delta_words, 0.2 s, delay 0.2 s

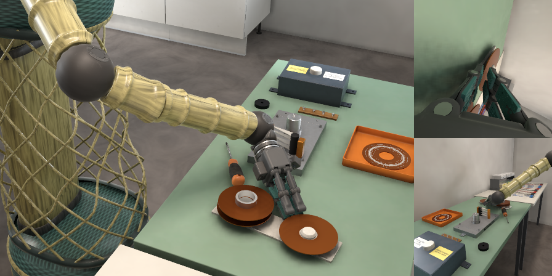R 222 847 1019, 32 41 -85, 14 -91 -39, 12. Camera 1701, 2 54 84, 100 -3 0

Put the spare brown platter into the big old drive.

R right 5 up 4 near 12 tipnear 4 tipright 1
